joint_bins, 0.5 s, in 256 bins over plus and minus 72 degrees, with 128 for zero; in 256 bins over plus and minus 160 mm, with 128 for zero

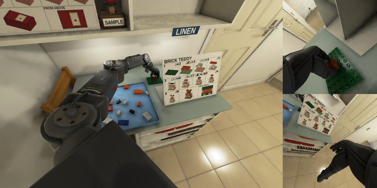R joints 4 98 29 142 101 -72 35, 351 -241 296, 0 0 -100, 92 39 0, 81, tips 13 -10 103, 18 89 104, 3 90 105, -11 90 102, -24 88 86. L joints 74 45 -87 39 120 -51 -56, 650 401 26, 0 0 -100, -82 58 0, 14, tips 13 -21 104, 13 -59 105, 5 -38 53, -9 -35 47, -18 -35 43. Torso joints 633. Base. Head 43 49. Camera 109 53 541, 48 45 -75, 68 -73 0

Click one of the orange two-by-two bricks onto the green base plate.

127 129 128 127 128 129 128 255 128 128 128 128 128 128 128 128 128 128 128 128 128 128 128 126 126 129 124 129 128 125 0 128 128 128 128 128 128 128 128 128 128 128 128 128 128 128 128 128 128 128 128 128
